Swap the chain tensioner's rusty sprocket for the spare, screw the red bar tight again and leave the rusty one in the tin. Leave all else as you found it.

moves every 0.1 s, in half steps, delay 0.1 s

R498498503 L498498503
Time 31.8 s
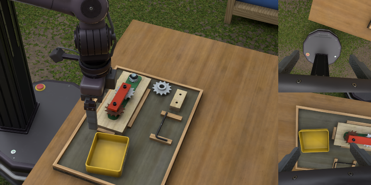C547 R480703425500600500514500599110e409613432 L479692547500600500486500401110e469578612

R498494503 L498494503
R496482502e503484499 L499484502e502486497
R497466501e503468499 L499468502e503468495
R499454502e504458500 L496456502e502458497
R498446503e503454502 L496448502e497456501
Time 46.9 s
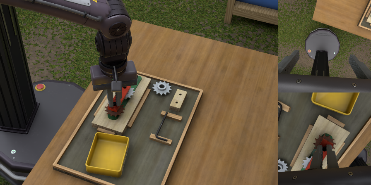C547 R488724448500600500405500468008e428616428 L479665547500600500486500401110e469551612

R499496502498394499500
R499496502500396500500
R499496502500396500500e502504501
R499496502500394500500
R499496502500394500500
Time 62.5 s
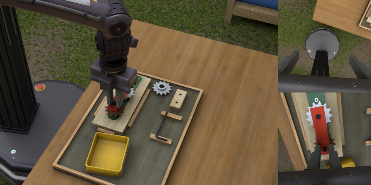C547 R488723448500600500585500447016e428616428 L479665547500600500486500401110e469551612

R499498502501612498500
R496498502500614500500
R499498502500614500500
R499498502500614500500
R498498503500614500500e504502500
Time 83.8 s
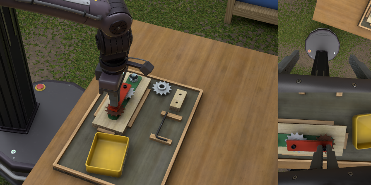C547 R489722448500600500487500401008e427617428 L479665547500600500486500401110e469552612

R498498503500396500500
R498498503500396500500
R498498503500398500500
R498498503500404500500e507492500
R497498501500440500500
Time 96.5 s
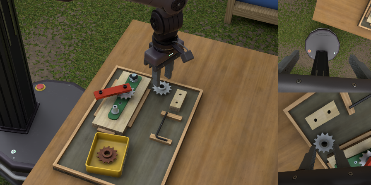C547 R521729475500600500428500431038e463624447 L479665547500600500486500401110e469551611

R499520502
R499512502
R498506503
hold
hold
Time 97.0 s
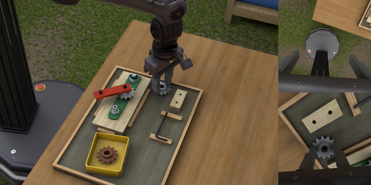C547 R521735475500600500428500431038e464627448 L479665547500600500486500401110e469551611

R499498502500500500462
hold
hold
hold
hold
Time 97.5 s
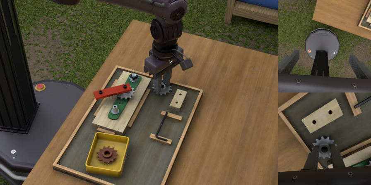C547 R522735475500600500428500431025e464627448 L479665547500600500486500401110e469551611

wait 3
R499476502
R497452501
R494426498
R485414493
R464430475
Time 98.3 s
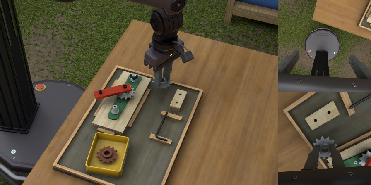C547 R521726475500600500428500431025e462622445 L479665547500600500486500401110e469551611

R439458454e447474457
R427482443
R425494439
R422500439
R424502440
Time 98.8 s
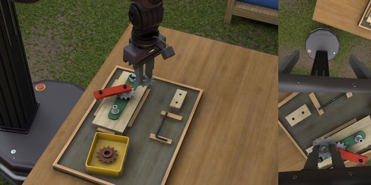C547 R506716462500600500428500431025e444616434 L479665547500600500486500401110e468552612

R429510444
R436518452
R459524472
R485526490
R498516499
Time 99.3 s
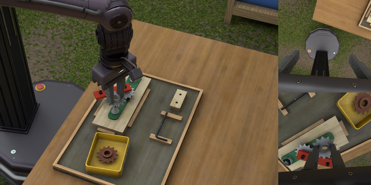C547 R489720448500600500428500431025e426617428 L479665547500600500486500401110e468552612

hold
hold
hold
hold
hold
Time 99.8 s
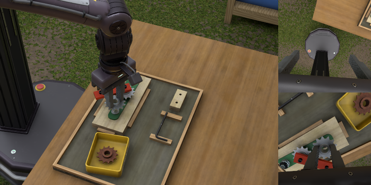C547 R489722448500600500428500431025e426618428 L479665547500600500486500401110e468552612

R499502502
R499506502
R499508502
R499510502
R499514502
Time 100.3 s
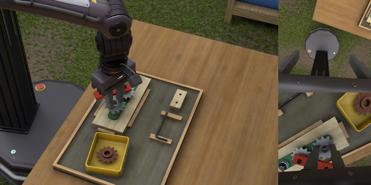C547 R489724448500600500428500431025e427618428 L479665547500600500486500401110e468552612

R497516501
R499514502
R499510502
hold
hold
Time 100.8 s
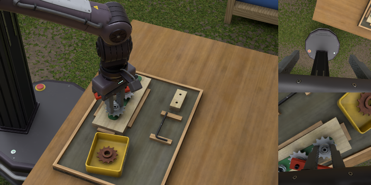C547 R489728448500600500428500431025e428619428 L479665547500600500486500401110e468552612

hold
R499498502500500500510
R499498502500500500507
hold
hold
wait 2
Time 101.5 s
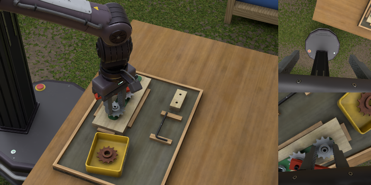C547 R489728447500600500428500431035e429620428 L479665547500600500486500401110e468552612

R498488503
R496472502
R494460506498486499485
R489454514498458499500e486482496
R481464519500432500500
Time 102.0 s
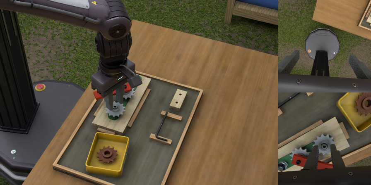C547 R488723448500600500431500428018e426618428 L479665547500600500486500401110e468552612

R477484521500414500500
R475498525500404500500
R476504527500402500500
R475506525500406500500
R476504523500408500500
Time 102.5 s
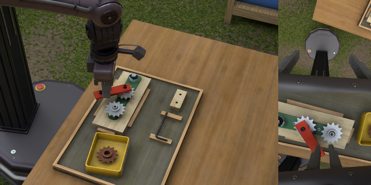C547 R483719454500600500505500400017e422617427 L479665547500600500486500401110e469551612

R480502520500422500500
R486502515500446500500
R492500509500472500500
R497500505500490500500
R498498503
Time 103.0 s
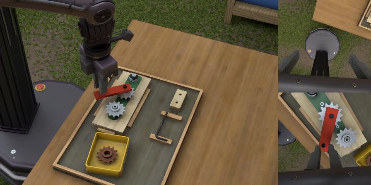C547 R478720458500600500562500421017e420617427 L479665547500600500486500401110e469551612

hold
hold
R498508503
R498516503e518498502
R498516503
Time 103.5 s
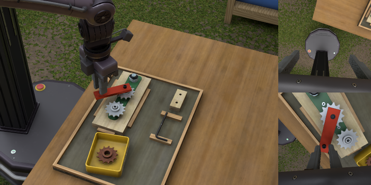C547 R478722458500600500562500422017e420617427 L479665547500600500486500401110e469551611

R500510504
R498506503
hold
hold
R496498502499500502483
hold
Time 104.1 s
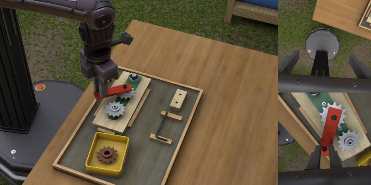C547 R478724458500600500562500422017e422617427 L479665547500600500486500401110e469552612

hold
hold
hold
hold
hold
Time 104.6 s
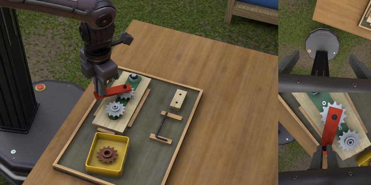C547 R478724458500600500562500422009e423617427 L479665547500600500486500401110e469552612

hold
R499488502
R500480500500496500500
R502484494500484500500
R504494486500470500500
R512498477500452500500
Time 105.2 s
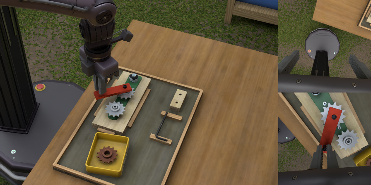C547 R478722458500600500566500425008e422617427 L479665547500600500486500401110e469552612

R518498471501438498500
R523498472500430500500
R526498474498428499500
R527498479498436499500
R525498487500446500500
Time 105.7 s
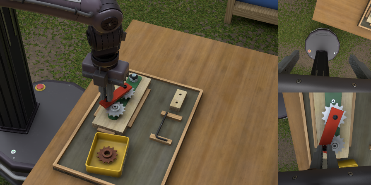C547 R484722450500600500597500474008e423616427 L479665547500600500486500401110e469552612

R517498492500462500500e522492502
R509498496500476500500
hold
hold
hold
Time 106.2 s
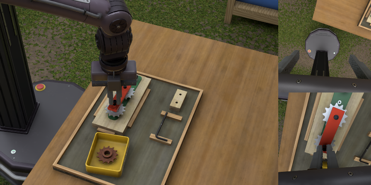C547 R489722447500600500600500506008e427615428 L479665547500600500486500401110e469551612

hold
R499504502
R501508503498506499500
R501504503498546499500
R498500503501590498500
R498500503501608498500
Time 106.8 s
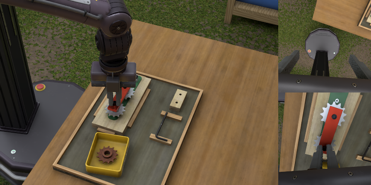C547 R488723447500600499600500491008e428616428 L479665547500600500486500401110e469551612

R499500502500610500500
R501500503500610500500
R501500503500612500500e503500499
R501500503499612497500
R501500503498612499500
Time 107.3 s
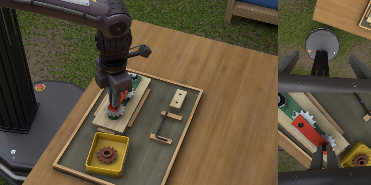C547 R488723447500600500542500409008e427617428 L479665547500600500486500401110e469551612

R501500503500610500500
R499500502501610498500
R500500500499612497500
R500500500500612500500e504500500
R500500500500612500500
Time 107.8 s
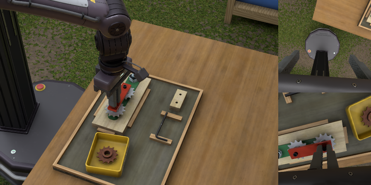C547 R488723448500600500441500419008e426619428 L479665547500600500486500401110e469552612

R500500500498610499500
R500500500498610499500
R500500500500610500500
R500500500500610500500
R498500499500612500500e504500500
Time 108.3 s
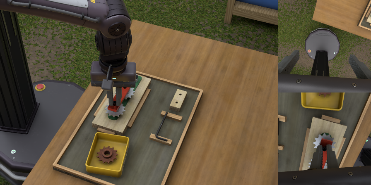C547 R489723448500600500401500512008e426620428 L479665547500600500486500401110e469551611

R497500501500612500500
R497500501500610500500
R497500501500610500500
R497500501500612500500
R497500501500610500500
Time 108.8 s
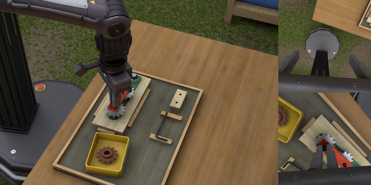C547 R489723448501600500463500593008e425620428 L479665547500600500486500401110e469551611

R497500501500610500500e504500500
R497500501500610500500
R496500502500604500500
R496500502500564500500
R498500503502522501500
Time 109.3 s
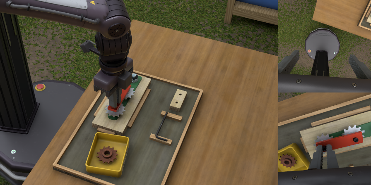C547 R489723447501600500561500579008e425621428 L479665547500600500486500401110e469551612

hold
hold
R498500503500498500510
R498500503500498500508
hold
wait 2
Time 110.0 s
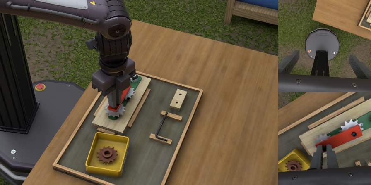C547 R489723447500600500569500573008e425621428 L479665547500600500486500401110e469551612

hold
R499498502500492500500
R497498501498452499500
R497498501498408499500
R499498502500390500500
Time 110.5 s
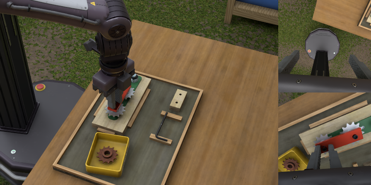C547 R489723447500600500556500583016e425621428 L479665547500600500486500401110e469551612

R499498502500386500500e509494501
R498498503500386500500
R500496504500386500500
R498498503498386499500
R499498502498388499500
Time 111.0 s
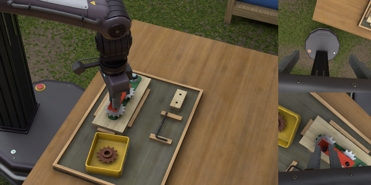C547 R489723448500600500453500588016e425620428 L479665547500600500486500401110e469551612

R497498501500388500500e509494501
R499498502500386500500
R499498502498386499500
R496498502498388499500
R497498501500386500500
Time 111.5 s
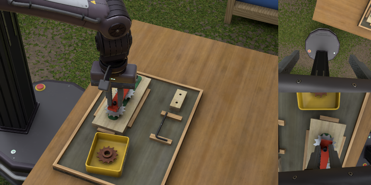C547 R489723448500600500400500500016e426619428 L479665547500600500486500401110e469552612

R499498502499386502500e509494501
R499498502500386500500
R501498503500388500500
R499498502498388499500
R499498502500386500500e509492501
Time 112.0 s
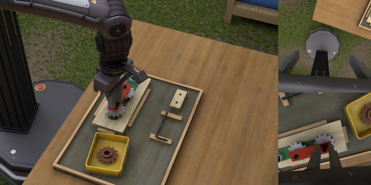C547 R489723447500600500454500411016e427619428 L479665547500600500486500401110e469551612

R496498502500386500500
R499498502500386500500
R496498502500388500500
R498498503500388500500
R499498502500386500500e509492501
